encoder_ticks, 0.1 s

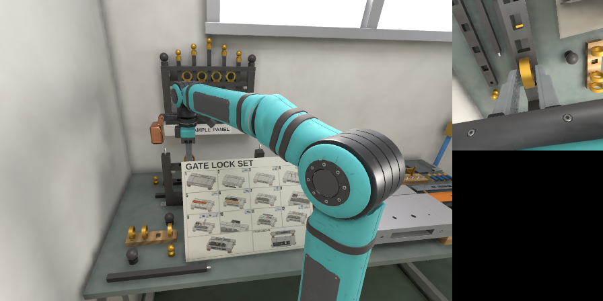R joints -7 0 94 0 86 -63, 655 75 217, 0 1 -100, -94 35 0, 22. Base. Camera -70 323 615, 78 -44 -44, -47 -88 3
1968,2048,3115,2053,3027,1335,22,0,0,2048

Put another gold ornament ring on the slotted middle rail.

1968,2048,3106,2053,3036,1335,22,0,0,2048
